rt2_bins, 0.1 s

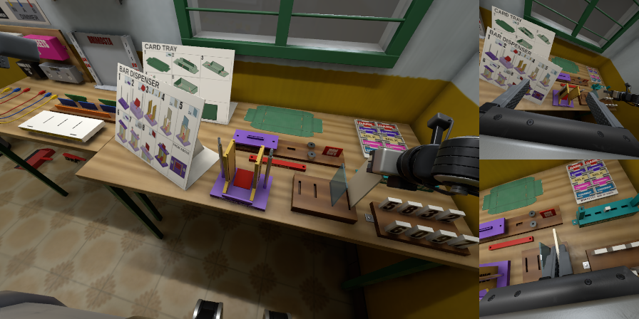R 439 -287 175, 61 -6 -79, -12 -99 -2, 3. L 319 315 446, 77 -41 -50, -33 -91 24, 110. Base. Camera 117 10 527, 65 8 -75, 12 -99 0

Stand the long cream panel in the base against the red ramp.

0 129 131 146 128 128 132 255 128 128 128 128 128 128 0 128 128 128
